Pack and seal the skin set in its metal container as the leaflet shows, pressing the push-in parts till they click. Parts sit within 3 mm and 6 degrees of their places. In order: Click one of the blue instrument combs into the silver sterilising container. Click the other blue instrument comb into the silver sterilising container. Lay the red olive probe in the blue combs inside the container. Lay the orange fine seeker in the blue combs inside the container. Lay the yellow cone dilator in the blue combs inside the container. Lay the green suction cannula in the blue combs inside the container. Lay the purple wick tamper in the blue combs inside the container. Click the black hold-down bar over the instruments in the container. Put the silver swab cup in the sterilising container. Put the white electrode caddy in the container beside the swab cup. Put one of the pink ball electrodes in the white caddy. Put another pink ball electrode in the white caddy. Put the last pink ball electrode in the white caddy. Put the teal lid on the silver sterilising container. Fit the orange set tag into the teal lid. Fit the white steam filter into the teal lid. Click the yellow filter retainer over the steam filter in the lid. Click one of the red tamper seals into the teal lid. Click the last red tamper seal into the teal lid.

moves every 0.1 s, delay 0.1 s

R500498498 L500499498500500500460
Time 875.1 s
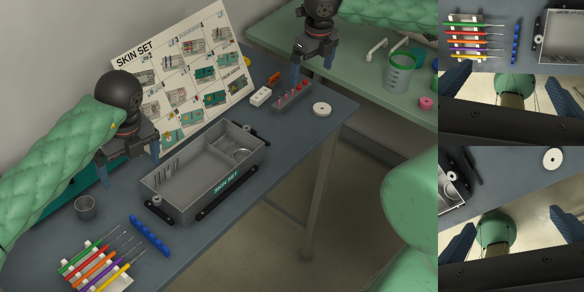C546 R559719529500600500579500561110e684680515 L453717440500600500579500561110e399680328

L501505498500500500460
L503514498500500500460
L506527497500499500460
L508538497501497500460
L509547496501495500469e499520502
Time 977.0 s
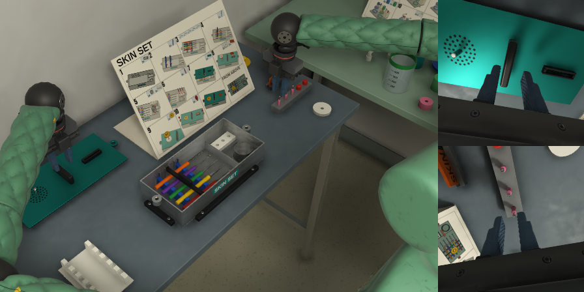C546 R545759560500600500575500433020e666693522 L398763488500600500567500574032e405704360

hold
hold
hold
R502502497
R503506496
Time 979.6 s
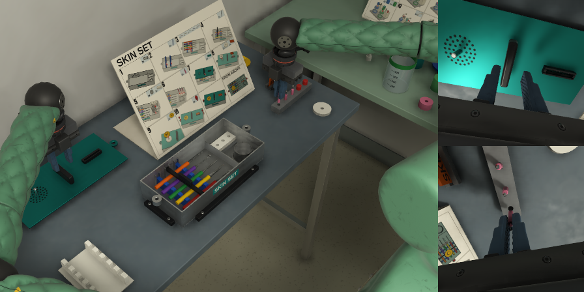C546 R544760558500600500575500433006e666693522 L398763487500600500567500574032e405704360

R472474473
R465481467e465493508
R460485462
R459489461
R460493461
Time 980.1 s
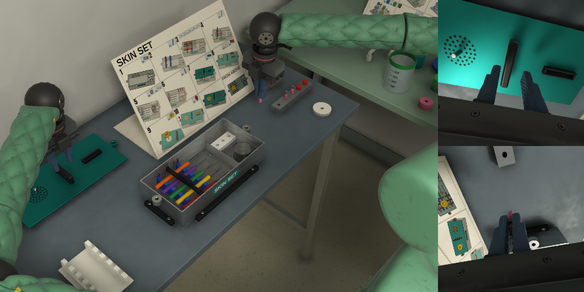C546 R527749542500600500575500433006e655689524 L398763487500600500567500574032e405704360

R463497464e458499505
R466501467 Le504504509
R472507474e464506503
R478514479
R489522487
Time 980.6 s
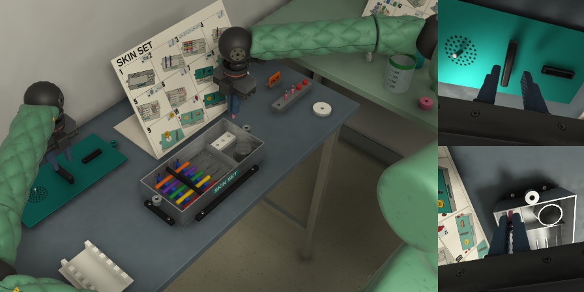C546 R509751525500600500575500433006e637687526 L398762487500600500567500574032e405704360

R496516495
R501509498
hold
hold
hold
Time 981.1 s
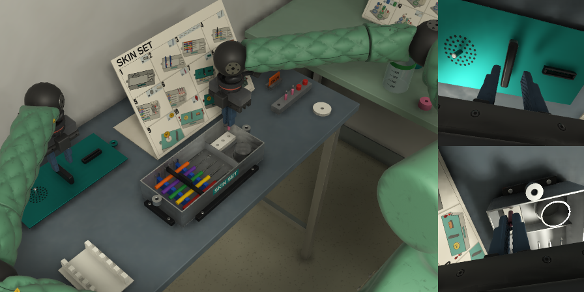C546 R507757523500600500575500433006e634692526 L398763487500600500567500574032e405704360

hold
R500499500
R500502499
R500506499
R501510499
R501512498
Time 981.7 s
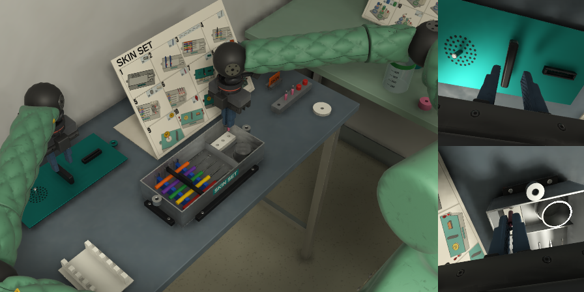C546 R506758523500600500575500434006e633692527 L398763487500600500567500574032e405704360

R501511498
R500510499
R500508500
R500509499
R501508499
